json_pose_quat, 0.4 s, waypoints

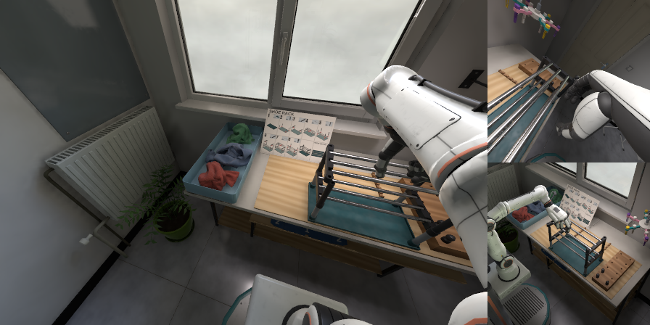R 486 -172 366, 2 -12 -99, 10 -99 12, 66, tips 22 23 176, 33 110 178, 9 110 178, -14 57 94, -30 55 84. Base. Camera 20 180 731, 70 22 -68, 29 -96 0
{"arm": {"position": [0.486, -0.172, 0.366], "rotation": [0.058, 0.997, 0.048, 0.005], "gripper": 0.066, "thumb": [0.022, 0.023, 0.176], "index": [0.033, 0.110, 0.178], "middle": [0.009, 0.110, 0.178], "ring": [-0.014, 0.057, 0.094], "little": [-0.030, 0.055, 0.084]}, "base": [0.000, 0.000, 0.000]}

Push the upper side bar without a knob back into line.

{"arm": {"position": [0.488, -0.022, 0.348], "rotation": [0.068, 0.991, -0.119, -0.010], "middle": [0.009, 0.111, 0.178], "little": [-0.030, 0.056, 0.084]}}
